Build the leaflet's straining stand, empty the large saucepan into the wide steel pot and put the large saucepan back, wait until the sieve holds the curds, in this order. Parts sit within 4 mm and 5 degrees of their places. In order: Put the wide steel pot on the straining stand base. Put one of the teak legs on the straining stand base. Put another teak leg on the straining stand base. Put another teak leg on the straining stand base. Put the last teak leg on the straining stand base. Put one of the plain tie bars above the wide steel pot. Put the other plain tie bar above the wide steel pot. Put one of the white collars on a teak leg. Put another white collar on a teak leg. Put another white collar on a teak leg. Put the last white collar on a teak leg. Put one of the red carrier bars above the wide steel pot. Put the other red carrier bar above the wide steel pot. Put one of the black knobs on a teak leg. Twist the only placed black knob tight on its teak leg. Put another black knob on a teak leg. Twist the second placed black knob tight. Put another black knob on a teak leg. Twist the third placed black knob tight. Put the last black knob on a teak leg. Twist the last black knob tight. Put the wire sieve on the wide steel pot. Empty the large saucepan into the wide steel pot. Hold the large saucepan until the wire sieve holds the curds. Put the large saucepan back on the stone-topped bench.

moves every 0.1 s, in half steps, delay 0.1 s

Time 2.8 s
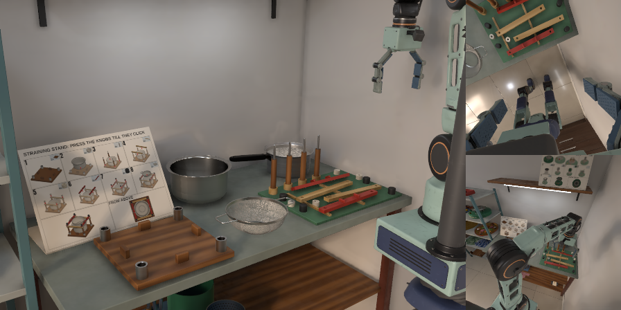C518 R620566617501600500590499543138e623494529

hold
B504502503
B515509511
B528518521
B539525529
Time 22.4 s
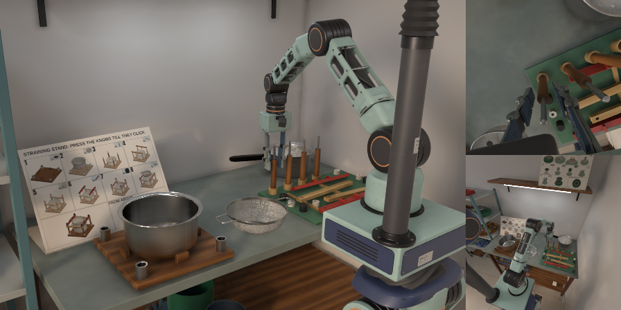C518 R537641665501600500590499543039e562526593

R500512500
hold
R500500500
R500500500500500500461
hold
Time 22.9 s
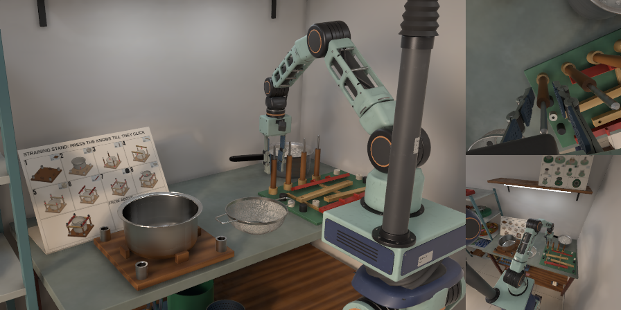C518 R537643665501600500590499543039e562527594

hold
hold
hold
hold
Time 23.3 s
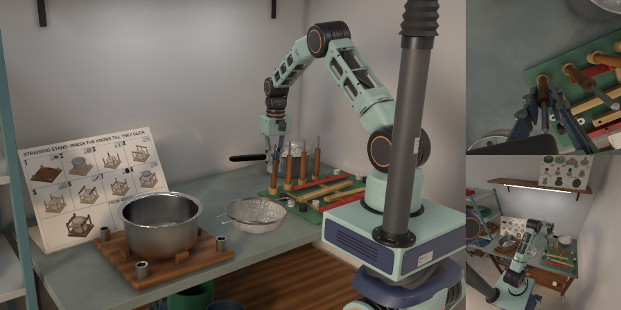C518 R537643665501600500590499543019e562527594

hold
hold
R500484500
R498464499
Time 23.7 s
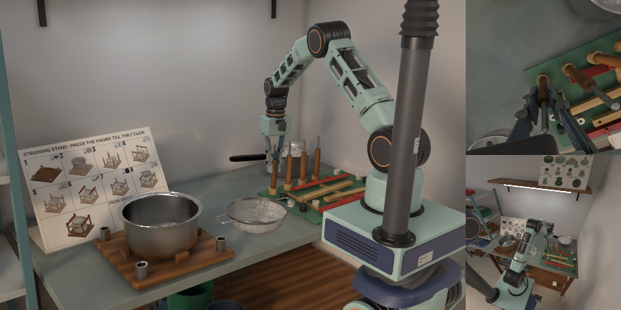C518 R537643665501600500590499543018e562527594

R496438494
R490422484
R475422461
R458434437
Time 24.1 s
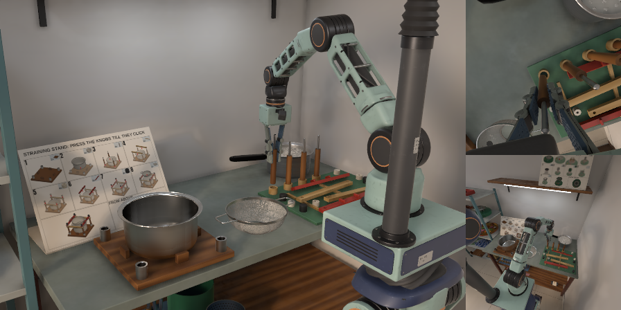C518 R536631663500600500590500543018e563522589

R448454421
R445468413
R441480411
R440484410
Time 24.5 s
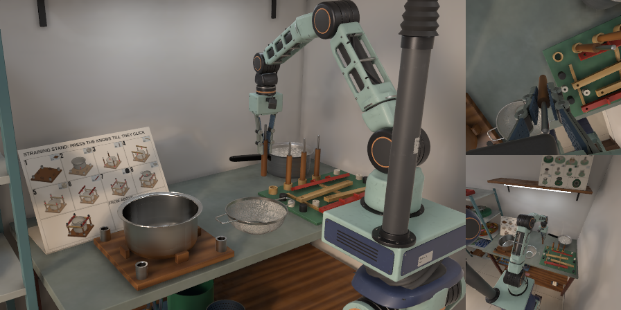C518 R525620648501600501590499543018e562512577

R439484407
R442484409
R440484408
R440484410
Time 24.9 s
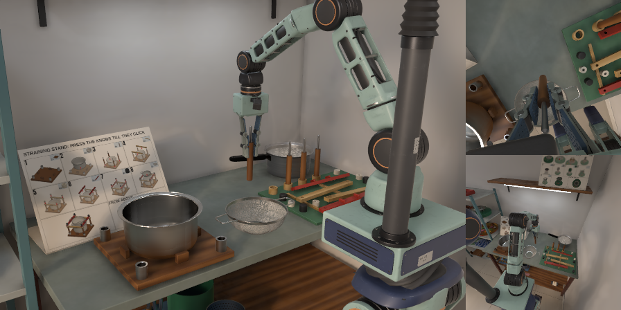C518 R512617628501600501590499543018e560507566

R441484411
R441484411
R440486408
R440486408
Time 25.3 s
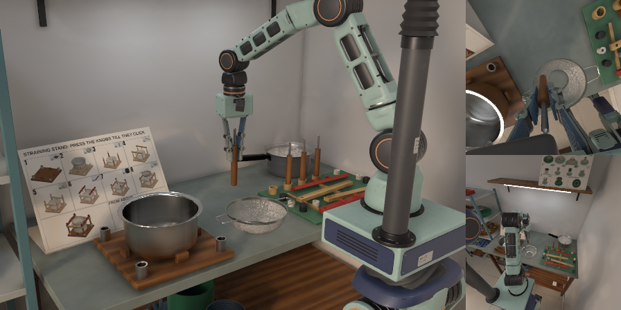C518 R499613608501600501590499543018e559504557

R440484408
R440482410
R441484411e480502468
R440486408e478504467
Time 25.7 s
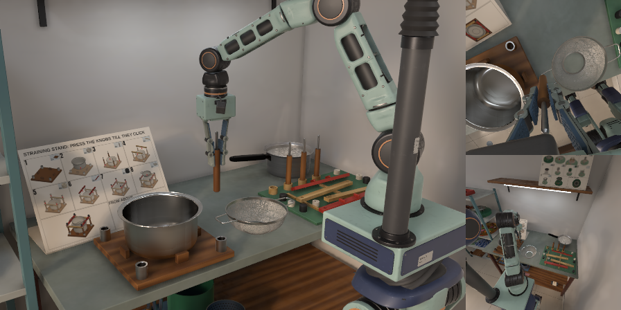C518 R486610589501600501590499543018e556504550

R440484408
R440484410
R440484410
R440486408
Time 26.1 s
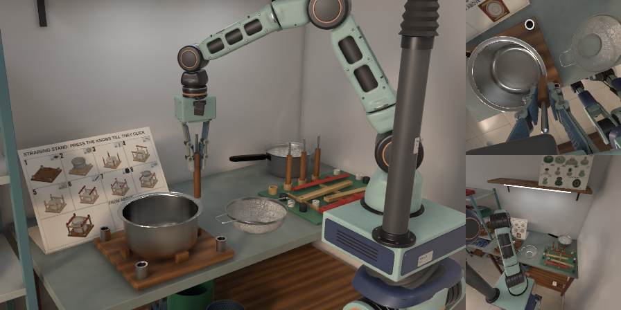C518 R473606570501600501590499543018e550505544

R440484408
R440484408
R440486408
R440492410
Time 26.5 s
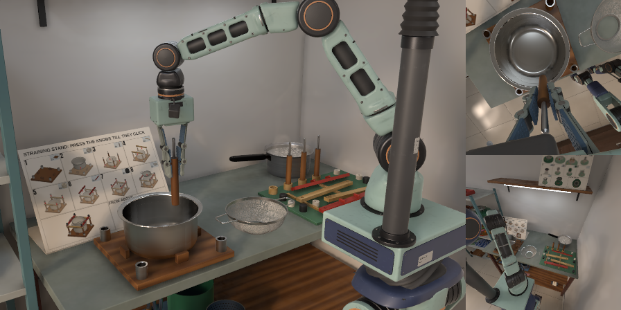C518 R460603550501600500590499543018e543510538

R442508414
R445528417
R457558434
R468584451
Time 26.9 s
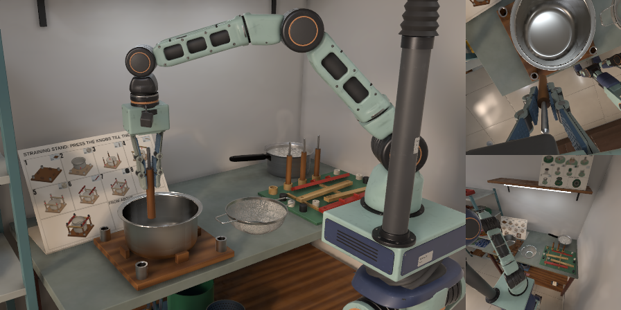C518 R447605531501600500590499543018e532518531

R484592474
R494586490
R500564500
R501542503
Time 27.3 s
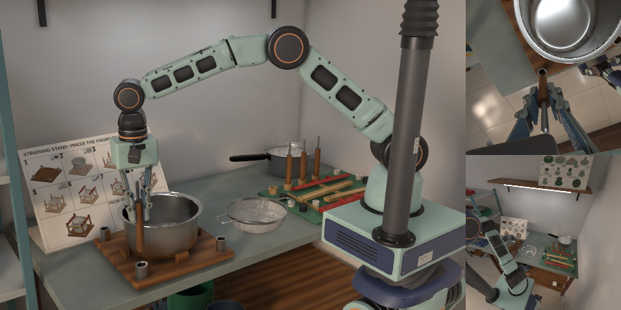C518 R442623524501600500590499543018e525526528

R499520502
hold
hold
hold
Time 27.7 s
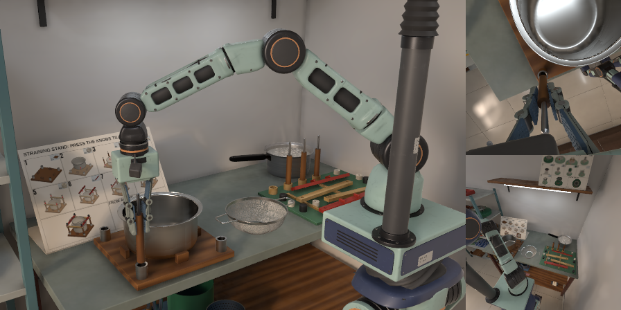C518 R442629524501600500590500543018e524527529

R502500501
R498504504
R497508505
R497510505
R499510502
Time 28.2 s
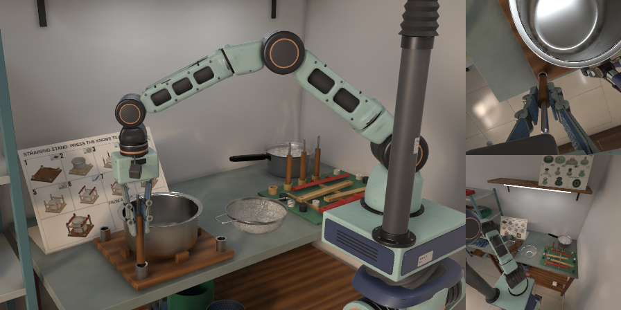C518 R442630525501600500590499543018e523528529

R500510500
R500510500
R500510500
R500512500
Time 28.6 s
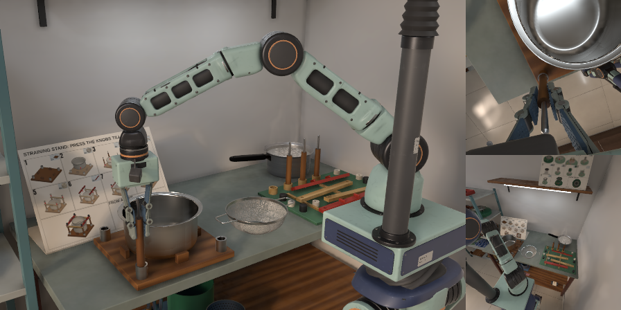C518 R442632525501600500590499543018e523528529

R500512500
R500510500
R500510500
R500512500
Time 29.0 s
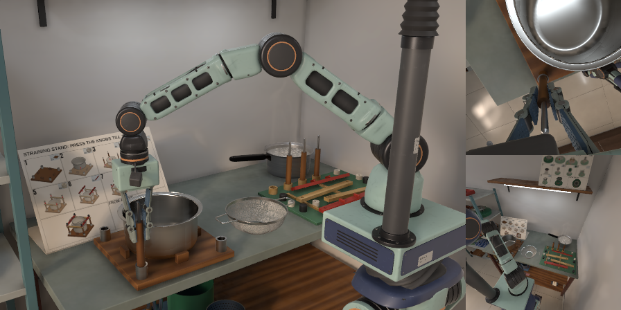C518 R442635525501600500590499543018e522529529

R500512500
R500510500
R500510500
R500510500
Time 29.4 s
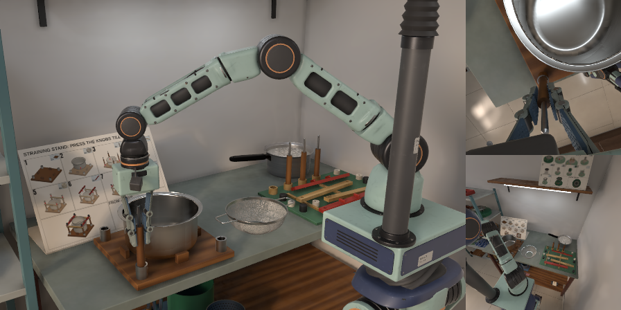C518 R442637525501600500590499543018e521530529

R500510500
R500510500
R500510500
R500508500
